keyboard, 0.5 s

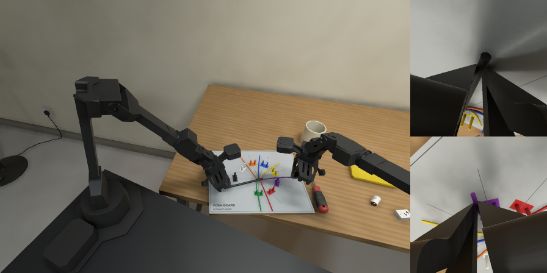R 302 637 468, -20 97 13, -35 5 -94, 3. L 83 683 461, 55 83 0, -24 16 96, 7. Camera 1511, 0 69 72, 100 0 0

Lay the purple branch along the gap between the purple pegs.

R> a2 f12 i1 q1 j2 x3 L> x7
